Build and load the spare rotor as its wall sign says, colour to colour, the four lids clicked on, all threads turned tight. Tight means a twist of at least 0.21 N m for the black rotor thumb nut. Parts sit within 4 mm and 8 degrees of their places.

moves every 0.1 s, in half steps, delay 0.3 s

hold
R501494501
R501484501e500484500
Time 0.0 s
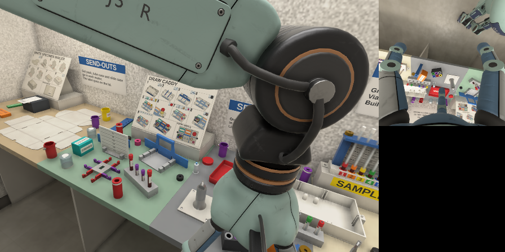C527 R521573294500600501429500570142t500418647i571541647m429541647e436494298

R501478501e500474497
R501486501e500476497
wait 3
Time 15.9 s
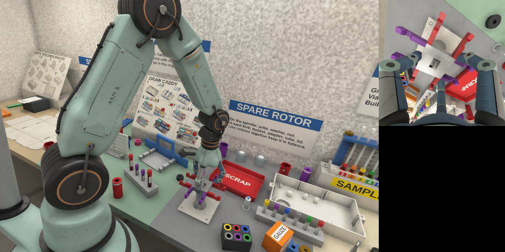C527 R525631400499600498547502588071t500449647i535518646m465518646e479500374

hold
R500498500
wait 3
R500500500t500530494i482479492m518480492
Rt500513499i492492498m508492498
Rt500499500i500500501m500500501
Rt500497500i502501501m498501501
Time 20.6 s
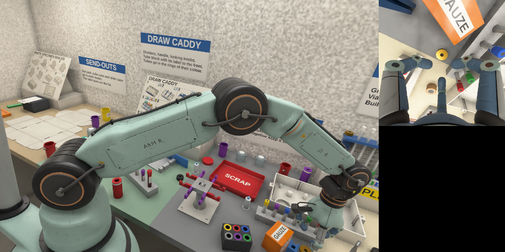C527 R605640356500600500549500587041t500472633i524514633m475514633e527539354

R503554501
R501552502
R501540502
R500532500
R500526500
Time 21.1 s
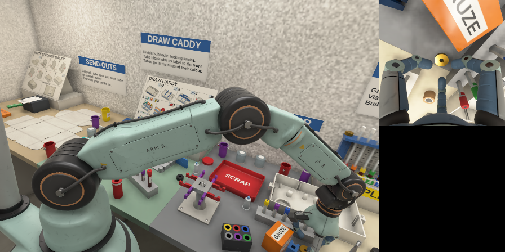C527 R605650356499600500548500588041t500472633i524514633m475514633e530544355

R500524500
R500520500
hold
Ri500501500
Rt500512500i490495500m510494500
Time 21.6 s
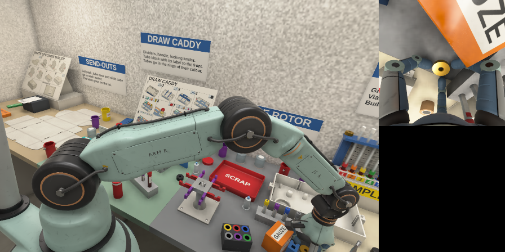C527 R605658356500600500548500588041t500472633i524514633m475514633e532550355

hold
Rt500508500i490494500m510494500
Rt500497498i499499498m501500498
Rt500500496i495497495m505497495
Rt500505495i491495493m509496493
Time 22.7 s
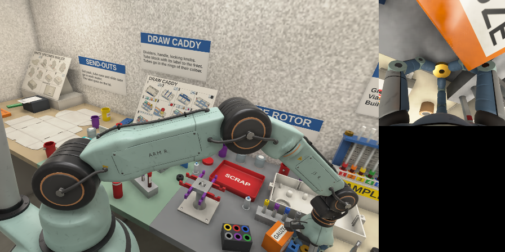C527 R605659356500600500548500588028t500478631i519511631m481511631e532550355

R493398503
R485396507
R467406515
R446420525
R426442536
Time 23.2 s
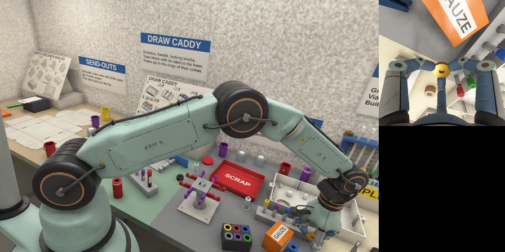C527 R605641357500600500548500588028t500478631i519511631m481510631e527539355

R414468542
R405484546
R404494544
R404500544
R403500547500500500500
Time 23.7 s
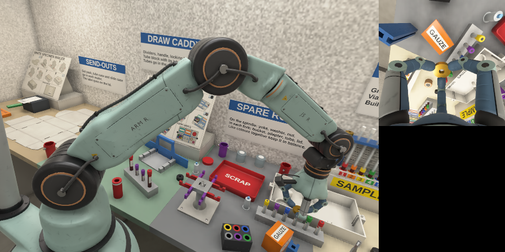C527 R589622364501600500548500588028t500478631i519511631m481510631e512519358

R403500547
R405500546
R405498546
R405498546
R404500544
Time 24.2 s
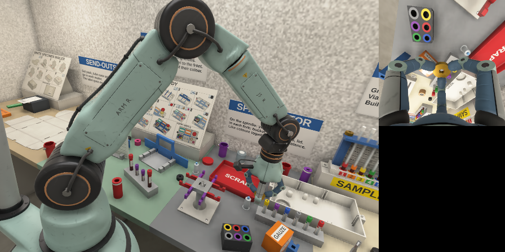C527 R563622377501600500548500588028t500478631i519511631m481510631e496505364

R405502546
R408506544
R415510541
R438516528
R465520516
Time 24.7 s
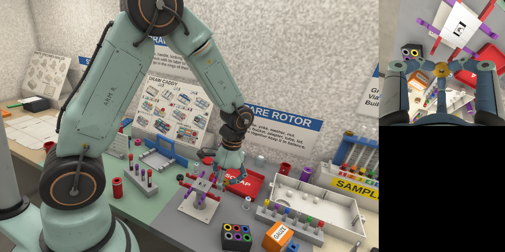C527 R537622390501600499548500588028t500478631i519511631m481510631e480498367

R487512506
R497504503
hold
R500500500
hold
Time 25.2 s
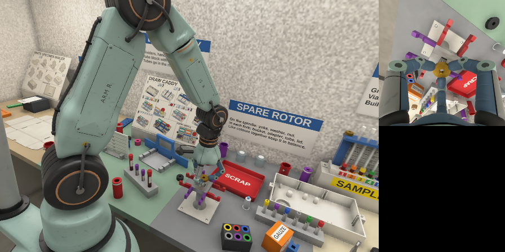C527 R523626396501600499548500588028t500478631i519511631m481510631e475496369

R502502499
R500506500
R500510500499500503500
R500510500i492494495m507496496
R500510500
R500510500
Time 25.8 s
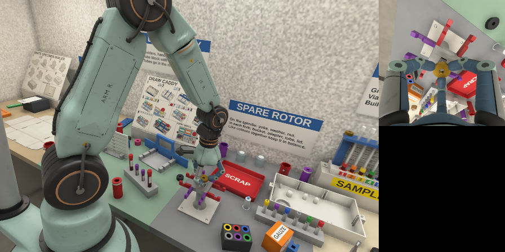C527 R523626397500600500548500588028t500478631i519511631m481510631e475496370

R500510500
R500510500
R500512500
R500512500
R500510500
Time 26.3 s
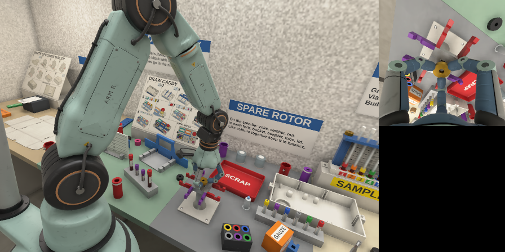C527 R523629397499600499548501588028t500478631i519510631m481510631e477498371

R500506500
R500504500
hold
hold
R500500500
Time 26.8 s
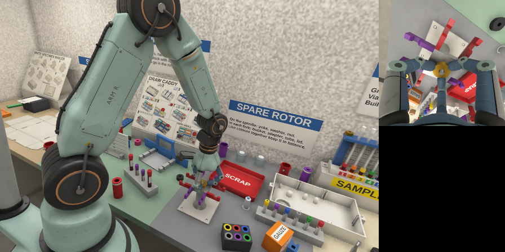C527 R523632397499600499548501588028t500478631i519510631m481510631e479499372

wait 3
Rt500503499i495497497m504497498
Rt500501500i499499500m501499500
Rt500498500i501501500m499501500
Rt500496500i503502500m497502500
Rt500496500i504502500m496502500
Rt500497500m497502500
Rt500498500
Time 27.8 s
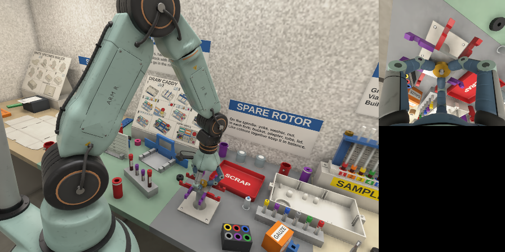C527 R523632397499600499548501588030t500476632i520510631m480510631e479499372

hold
Rm499501500
Ri501501500
R500496500
R500488500
R500472500i501501501m500500501
R500450500t500500501m500501501
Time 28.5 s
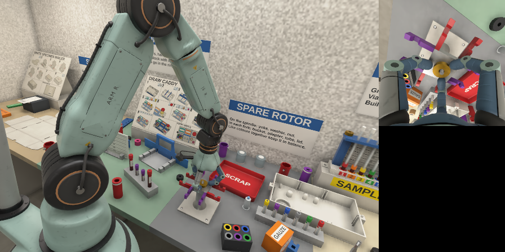C527 R523632397499600499548501588038t500472631i523512631m476513631e479499372

R500442500t500499501i501501501m499501501
R500454500m499501501
R500470500
Ri500501501
R500498500
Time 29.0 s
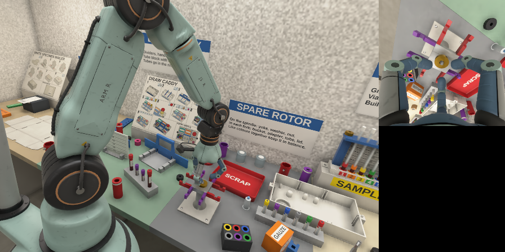C527 R523622397499600499548501588040t500472632i525513632m476514632e473495368

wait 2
Rt500499501i501500501m499501501
Rt500490508i509505508m491506508
Rt500477514i525514515m475515515
Rt500457513i538522513m462522513
Rt500460507i535520506m465520506
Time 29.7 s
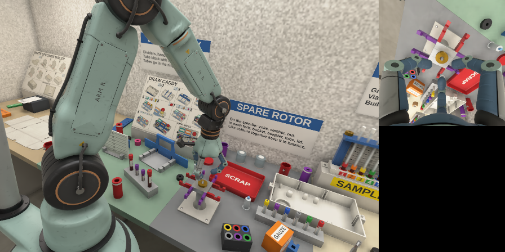C527 R523619396499600499548501588042t500471632i525515633m475514632e471494367

Rt500473500i523513499m477513499
Rt500487498
hold
hold
R494500511500498500500t500510500i492496500m508495500
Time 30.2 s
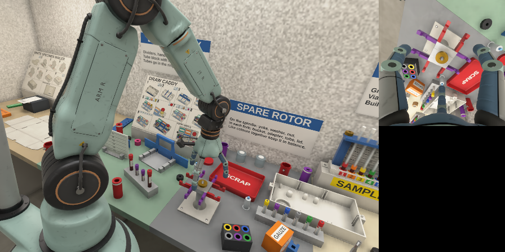C527 R523619397499600499548501588139t500423648i567539648m433539648e471494367

R485500529500496500500t500513500i490494500m511494500
R471500553500492500500t500512500i491495500m510494500
R461500573502490499500t500508499i492495499m510495499
R453500585502488499500t500506500i491495500m510494500
R452504588502488499500t500505500i491495500m510494500
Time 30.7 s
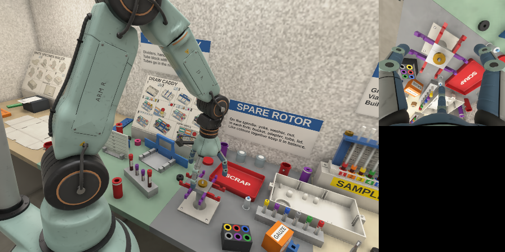C527 R522619398499600499547501588136t500424647i566538647m434538647e470494368

R452516588502488499500t500506500i490494500m511494500
R454534583501490502500t500507500i491495500m511494500
R463558568501492502500t500508500i490495500m510494500
R472578550503492501500t500508500i490494500m510494500
R485588529t500508500i490494500m510494500
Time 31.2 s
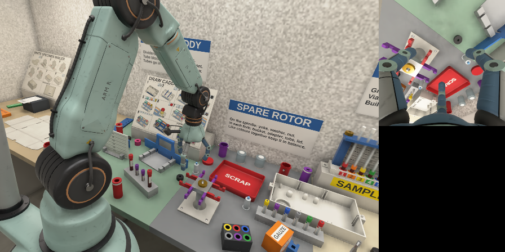C527 R510620421501600499537500593102t500437647i550529647m451528647e468496376

R492588512t500508500i490494500m510494500
R497568503t500509500i489494500m510494500
R500542500t500512500i489494500m504497500
R499520498t500512500i495497500m504498500
R499506498t500512500i496497500m503498500
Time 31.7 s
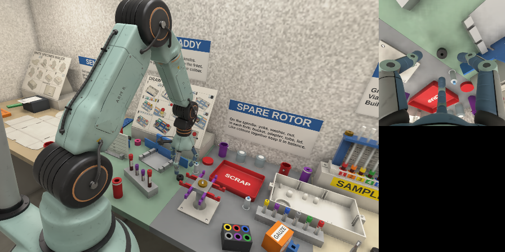C527 R503640433500600500532500595071t500450647i536521647m467519647e474507393

Rt500501500i496498499
Rt500505498i491495497m509495497
R500502500t500502499i498499499m502499499
R502510499t500508499i494496498m506497498
R502522499t500502501i504502501m496502501
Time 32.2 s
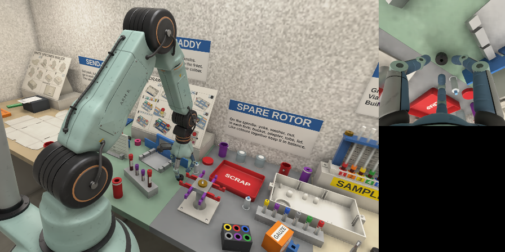C527 R503646433500600500532500595047t500466647i526515647m474515647e476510396

R503532501t500500501i501501501m499500501
R501536502t500500501i505503502m496502502
R500530500
R499522498
Rm499501500
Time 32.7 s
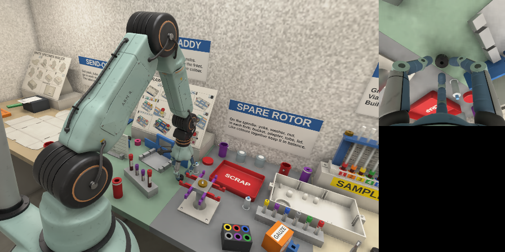C527 R504650433500600500532500595039t500470646i523513646m477513646e478513398

Rt500506500i494497500m506497500
R500506500t500512500i490494500m511494500
Rt500512500i489493500
Rt500507500i495497500m505497500
Rt500504498i494497497m505497497
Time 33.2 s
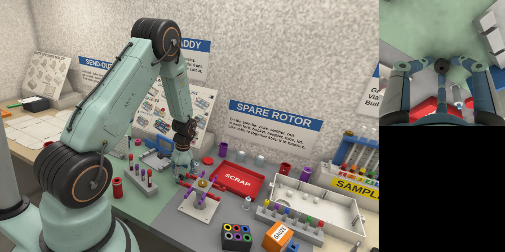C527 R504655433500600500532500595041t500471647i525515647m476514647e480515401

Rt500508495i489494493m511494493
Rt500510494i486492492m514492492
Ri487492493
Ri488493494m512493494
hold
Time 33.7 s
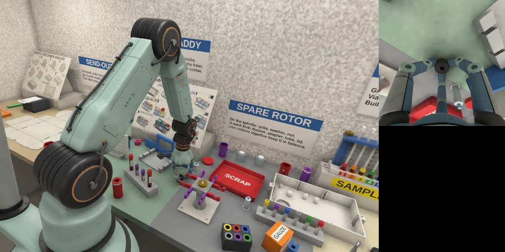C527 R504654433500600500532500595027t500479647i519511647m482511647e480515401

hold
R500488500
R500466500
R500434500
R500410500500498500500
R503396497500492500500
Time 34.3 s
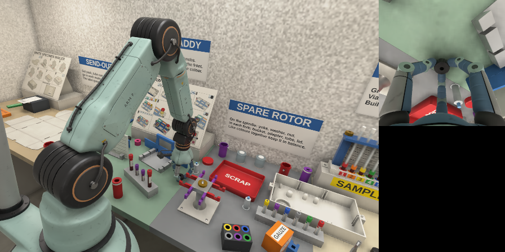C527 R504653433500600500532500595026t500479646i518511646m482510646e480515400

R505400491498484501500
R509418485498474501500
R510442480498466501500
R512462479500464500500
R512474479499464498500
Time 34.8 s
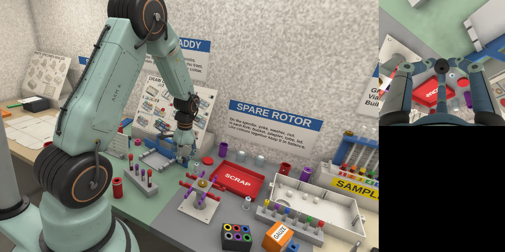C527 R504631432500600500526500596026t500479646i518511646m482510646e471502387

R512480479497462499500
R510484480498464501500
R510488480500464500500
R512492479500464500500
R510494480500464500500
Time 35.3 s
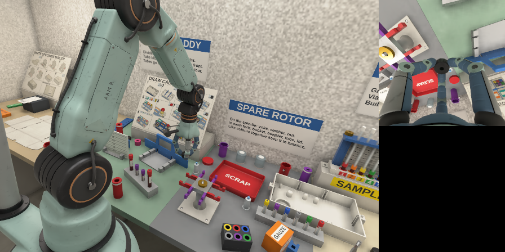C527 R507620426500600500490500599026t500479646i518511646m482510646e468497378

R510496480498464501500
R512498479498464501500
R512500479500462500500
R512500479500462500500
R510500480499464498500
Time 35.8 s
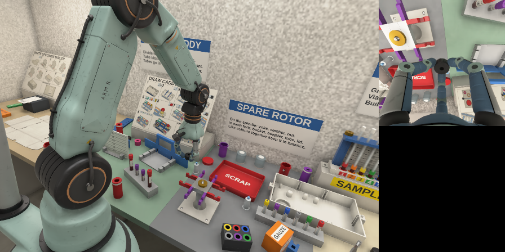C527 R510618421500600500460500592026t500479646i518511646m482510646e467496375

R510500478499464498500
R510500478500464500500
R510500480500464500500
R512500479500464500500
R512500479498464501500
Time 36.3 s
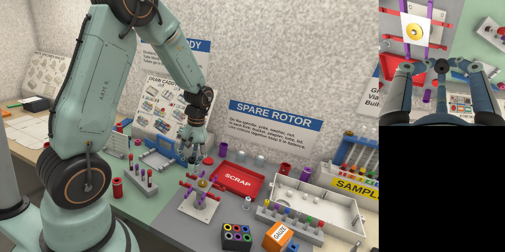C527 R513618415500600500429500570026t500479646i518511646m482510646e468495372

R512500479498464501500
R510500480500464500500
R510500478500462500500
R511502477500462500500
R512502479500464500500
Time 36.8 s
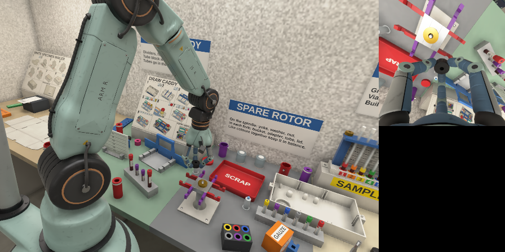C527 R516618409500600500409500542026t500479646i518511646m482510646e468495370

R512502479499464498500
R510502480499464498500
R510504480500464500500
R510506480498464501500
R510508480498464501500
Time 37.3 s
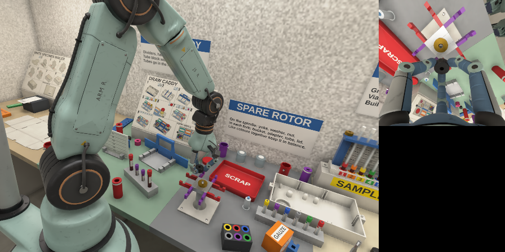C527 R519618403500600500400500508026t500479646i518511646m482510646e469494368

R510510480500466500500
R508512483500476500500
R505514491500486500500
R503510497500492500500
hold
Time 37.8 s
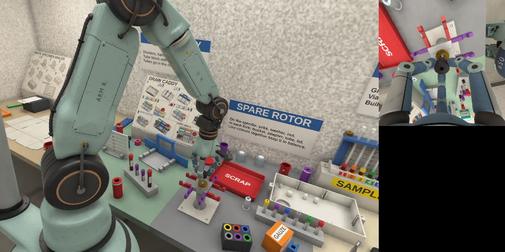C527 R522620398500600500403500476026t500479646i518511646m482510646e471494368

hold
hold
R498502501
R500506500
R500508500
R500510500502500499500
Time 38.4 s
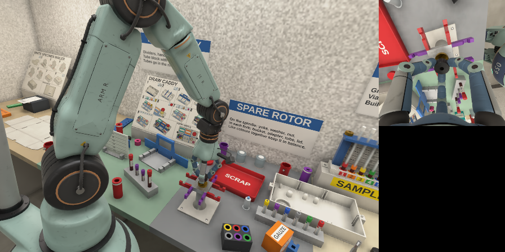C527 R522622397500600500404500471026t500479646i518511646m482510646e472495368

R500510500
R499510498
R499508498
R498496501
hold
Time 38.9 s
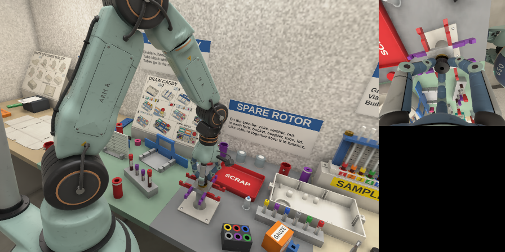C527 R522624397500600500404500471026t500479646i519511646m483510646e473496369

hold
hold
hold
hold
R498498501500522500500
R500502500501564502500
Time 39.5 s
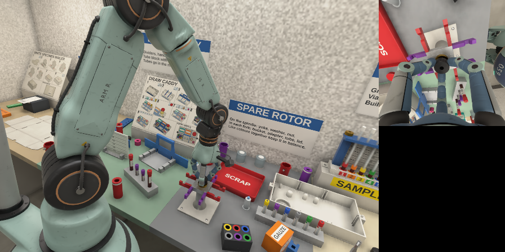C527 R522624397500600500404500471026t500478646i519510646m483509645e474496369

R500504500501594502500
R498504501500602500500
R498504501498606501500
R498504501498604501500
R497504499500606500500
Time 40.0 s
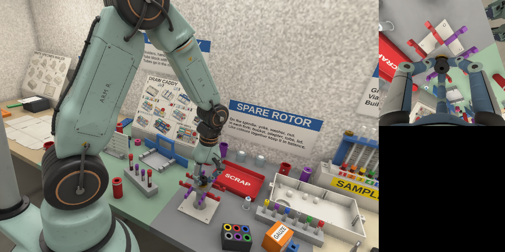C527 R522625397500600501402500521026t500478646i519510646m483509645e474496369

R497502499500606500500
R497502499501604502500
R496502500501604502500
R496502500500604500500
R496502502498604501500
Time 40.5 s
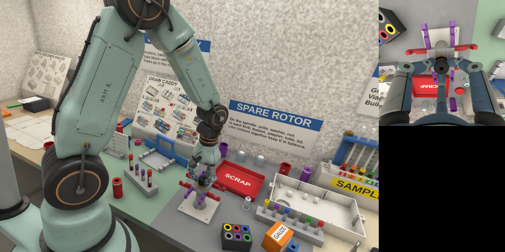C527 R523625397500600500463500593026t500478646i518510646m482509645e474496369

R496502502501604502500
R496502500501606502500
R496502500501604502500
R496504502500602500500
R496504502500604500500
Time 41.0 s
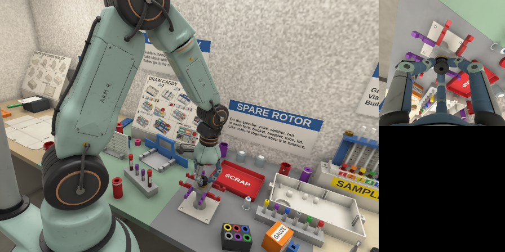C527 R523625397500600501557499582026t500478646i517510645m481509646e474496369

R496502502501604502500
R496502502501606502500i490491495
R496502502500604500500
R497502503500604500500
R499504503501604502500t500508497i488491494
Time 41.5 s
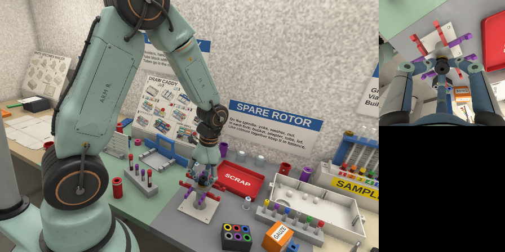C527 R523625397500600501600500500026t500480645i518511646m482510646e474496369

R499502503501604502500
R499502503500604500500
R499502503500604500500
R498502501500604500500
R498502501500604500500i487493494m511491495
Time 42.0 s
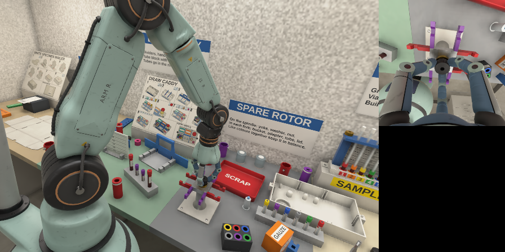C527 R522625397500600500563501423026t500480646i519511646m482511646e474496369

R499502503500604500500
R499502503500604500500
R498502501500606500500
R498502501500580500500
R498502501500540500500i485494493m510492495
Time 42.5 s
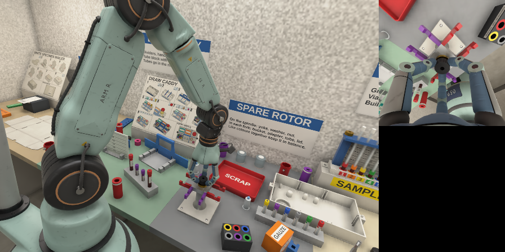C527 R522625397500600500463500407026t500479646i519510646m483510646e474496369

hold
hold
R500500500500500500500
hold
hold
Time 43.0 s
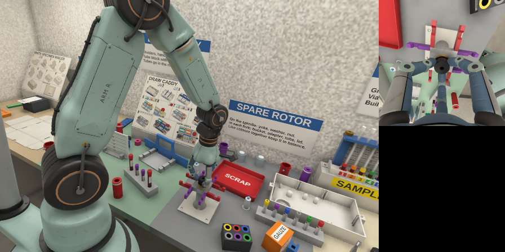C527 R522625397500600500424500435026t500479646i519510646m483510645e474496369

hold
Rt500509497i488495495m509494496
Rt500504499i495498498m504497499
Rt500499500i501500500m499500500
Rt500497500i502501500m498501500
Rt500496500i503502500m496502500
hold
Rm498501500
Rt500499500i501501500m498502500
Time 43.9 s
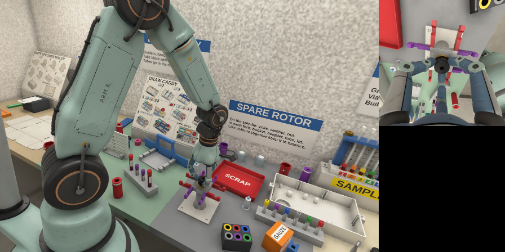C527 R522625397500600500424500435029t500477647i521511646m482510646e474496369

R500500500500496500500t500499500i501501500m498502500
R500500500500464500500
R498502501500424500500t500499500
R498502501500402500500m499500500
R500502500500398500500
